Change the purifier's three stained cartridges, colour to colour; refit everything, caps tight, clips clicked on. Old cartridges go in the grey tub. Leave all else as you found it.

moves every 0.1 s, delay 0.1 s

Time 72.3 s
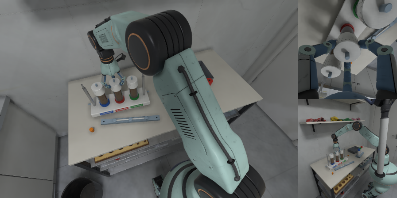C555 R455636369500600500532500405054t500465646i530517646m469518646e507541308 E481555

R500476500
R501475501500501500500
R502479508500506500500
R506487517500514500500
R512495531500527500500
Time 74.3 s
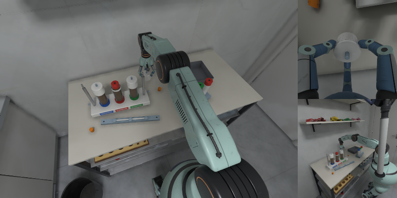C555 R498672419501600500408501539054t500465646i530517646m469518646e523586339 E481555

R500518500
R499512500
R499507500
R500502500
hold
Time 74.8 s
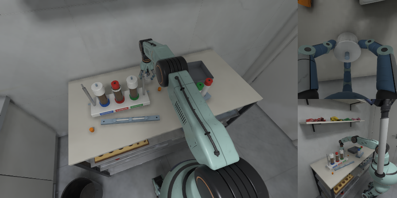C555 R498678420501600501408500539054t500465646i530517646m469518646e523590340 E481555

hold
Rt500508498i490493497m510493497
Rt500499500i499500500m501500500
Rt500498500i502501500m498501500
Rt500496500i503502500m497502500
Rt500494500i506504500m495503500
Rt500494500i506503500m495503500
Rt500497500i504502500m497502500
hold
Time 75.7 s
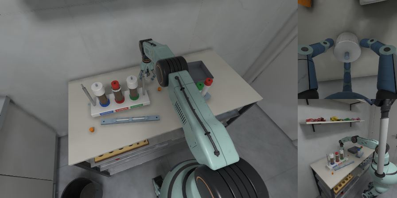C555 R498678420501600501408500539069t500457646i536521647m464521646e523590340 E481555

hold
hold
R500487500
R498473499500502500500
R489462494500512501500
R478458489499524502500
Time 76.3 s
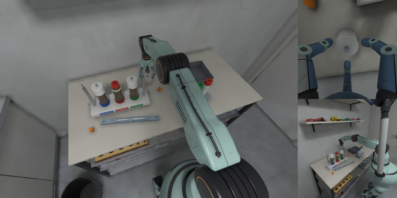C555 R496668418500600501411500546070t500457646i537521646m463521646e523582339 E481555

R470458483498535502500
R465462479498542503500
R464464477498546503500
R465468476497546503500
R466472476496546503500
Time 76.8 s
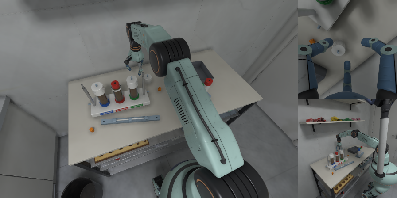C555 R478647407495600499469499595070t500457646i537521646m463521646e516565331 E481555

R467474475495547502500
R468476473495546502500
R468478472495546502500
R468480470494546502500
R467483467494546502500
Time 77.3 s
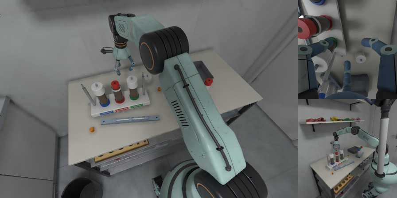C555 R460634392490599497553508584070t500457646i537521646m463521646e511554321 E481555

R464485464494546502500
R463488462493545502500
R461492459492543502500
R462496460493539501500
R467500466494530501500
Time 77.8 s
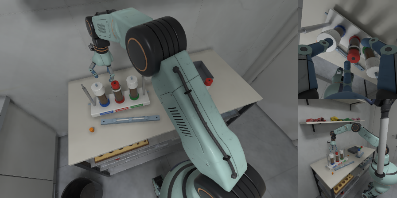C555 R439629370484599496597517517070t500457646i537521646m463521646e505544310 E481555

R475504474496519501500
R487503486498509500500
hold
hold
R500500501
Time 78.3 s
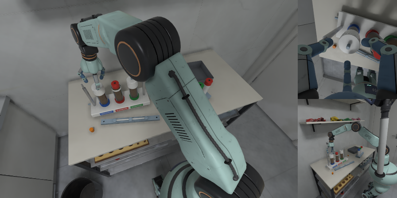C555 R433630363483598495599517499070t500457646i537521646m463521646e502544307 E481555

R500502500
R500511500
R501521500
R500523500
R500519500
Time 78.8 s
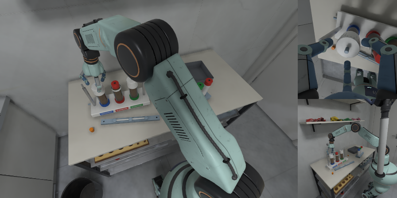C555 R433637363483598495599517499070t500457646i537521646m463521646e501546308 E481555

R500510500
hold
hold
Rt500505500i496498500m504498500
hold
Ri496498500m504498500
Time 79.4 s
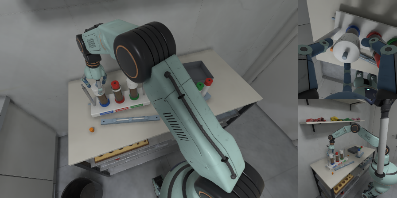C555 R433639363483598495599517499066t500459646i536521647m464520646e500547308 E481555

Rt500505500i496497500m504498500
Rt500499500i496497500m504498500
Rt500499500i496497500m504498500
Rt500503499i497498499
Rt500511498i489494497m511494497
Rt500517496i481490493m518489493
